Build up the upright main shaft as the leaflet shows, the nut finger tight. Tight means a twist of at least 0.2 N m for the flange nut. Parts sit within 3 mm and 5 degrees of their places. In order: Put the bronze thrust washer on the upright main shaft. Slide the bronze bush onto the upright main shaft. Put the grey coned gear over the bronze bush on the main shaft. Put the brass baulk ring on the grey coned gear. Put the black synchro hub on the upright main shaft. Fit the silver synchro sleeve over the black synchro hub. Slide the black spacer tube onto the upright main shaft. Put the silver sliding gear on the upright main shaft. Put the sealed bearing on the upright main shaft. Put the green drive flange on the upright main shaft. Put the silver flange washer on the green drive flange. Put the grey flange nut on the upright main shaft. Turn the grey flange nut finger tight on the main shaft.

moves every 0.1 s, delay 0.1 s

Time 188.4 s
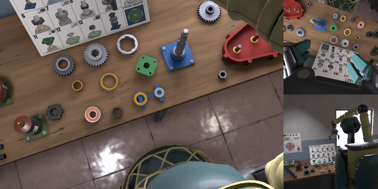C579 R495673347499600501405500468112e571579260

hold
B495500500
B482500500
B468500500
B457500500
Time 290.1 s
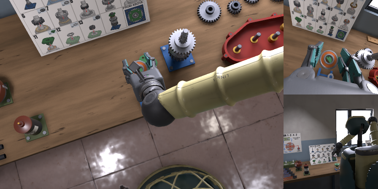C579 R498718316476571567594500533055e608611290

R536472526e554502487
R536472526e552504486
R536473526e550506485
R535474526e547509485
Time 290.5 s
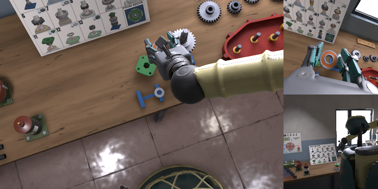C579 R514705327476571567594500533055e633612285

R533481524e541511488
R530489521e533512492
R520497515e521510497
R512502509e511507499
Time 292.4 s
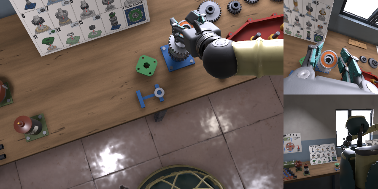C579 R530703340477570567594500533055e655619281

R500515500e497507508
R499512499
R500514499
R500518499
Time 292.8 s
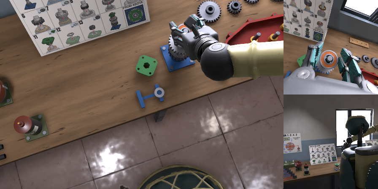C579 R530710340477571567595500533055e653621284

R499520499
R499519499e495509511
R499515499
R500509499
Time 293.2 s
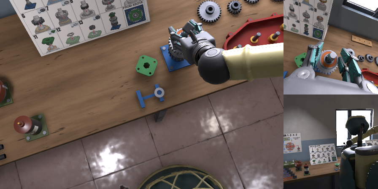C579 R530718340477571567595500533055e651624288

hold
R500501499
R499501499
hold
R500499500
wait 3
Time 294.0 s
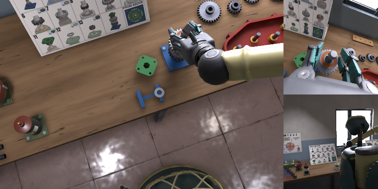C579 R530720340477571567594500533055e651625289

R499500500500500500514
hold
hold
hold
R500499499
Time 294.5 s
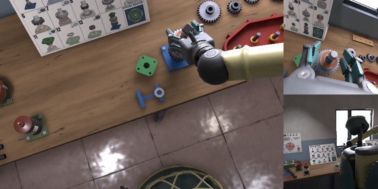C579 R530720340477571567594500533069e651625289

R501496497
R502492493
R503484486500501500500
R504475480e508488483
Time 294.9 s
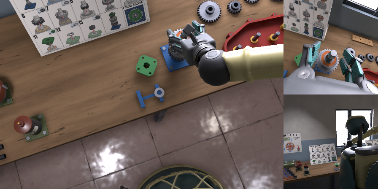C579 R531718339477571567594500533069e652624288

R500474474500504500500e500483484
R495481470500508500514e483477487
R487495474500512499500e464475496
R481506480500514499500
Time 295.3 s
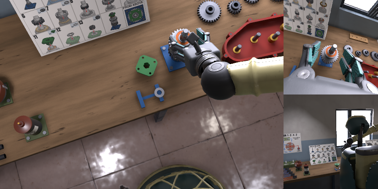C579 R531708328481570568596501527074e651617281

R476518488500516500500
R473525495500517500500
R470530500500518500500e423498520
R469533502500518500500e424506521
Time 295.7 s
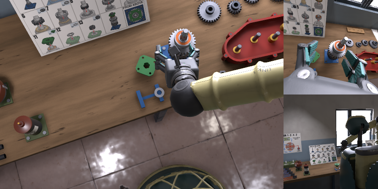C579 R521715322498570571600500503083e624609285

R469535504500518500500e426511519
R470535505500518500500e430516518
R474534505500515500500e441520516
R480532505500512500500e453521514
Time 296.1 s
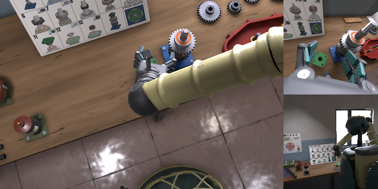C579 R508730324518570569597500475083e591614294

R489525504500507500500
R496516503500503500500
R500508501
hold
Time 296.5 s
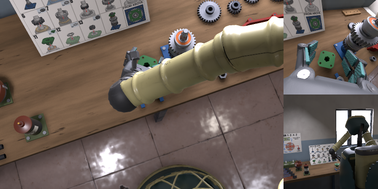C579 R502741326527570566593500463083e577621298

hold
hold
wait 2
R500500501
R501500501
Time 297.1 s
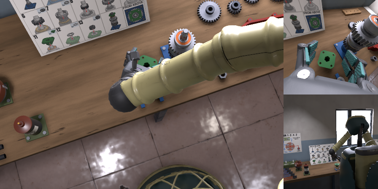C579 R502742326526570566593500463083e576621298

hold
hold
hold
R500505501
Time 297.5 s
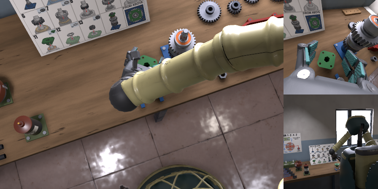C579 R502742326526570566593500463083e577621298

R501511502
R501518504e497512509
R502523505e496516512
R502523505
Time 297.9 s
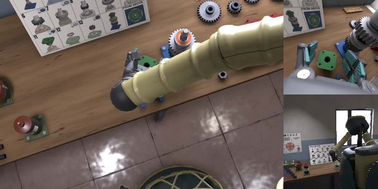C579 R503748327526571566593500463083e575624300

R500518502
R499514500500499500500
R500511500
hold
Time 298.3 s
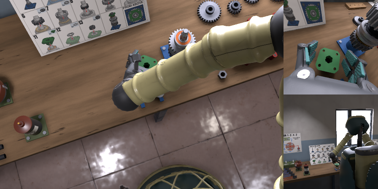C579 R503756329526570566593500464083e572629303

hold
hold
R500500500500500500460
R500501500500500500460
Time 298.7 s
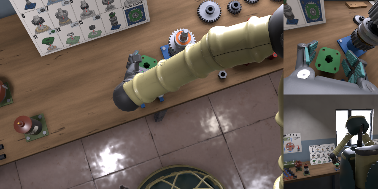C579 R503757328526571566593500464083e571629304

R500500500500500500460
R500500500500500500460
R500500500500500500490
R500500500500500500490
R500500500500500501490
hold
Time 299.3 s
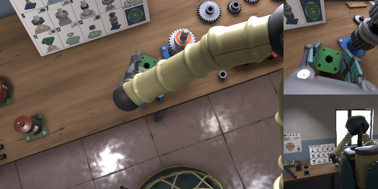C579 R503757328526570566593500464066e571629304

R500500500500500500500
hold
hold
hold
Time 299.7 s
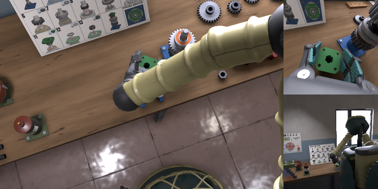C579 R503757328526570566593500464066e571629303

hold
R500495500e505499501
R500488500e508495498
R500475500e512486492
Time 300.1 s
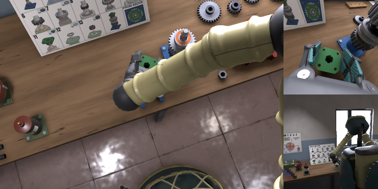C579 R503756329526571566593500464066e572629304

R499463500500501500500e515480488
R500454503500502500500e519477486
R502451508500504500500e520477485
R502450513500508500500e517481486
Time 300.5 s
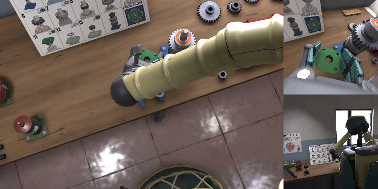C579 R504739330527571565592500462066e579622299

R503452519500511500500e513485488
R503454524501513500500e508488490
R505456527501515500500e504491492
R507457525500517499500e501493492
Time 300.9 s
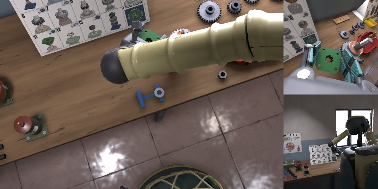C579 R505719339538571560584500447066e585615294

R509459521500517499500e500494493
R513464514501517500500e500493493
R517470507501518500500e501492493
R520477497501518499500e503493493
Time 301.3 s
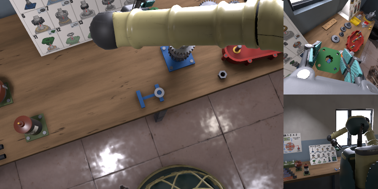C579 R510702347552571547568500426066e586612291

R523484490501518499500
R526489485501518500500
R527492483500517500500e507487487
R527497486500514499500e503484483
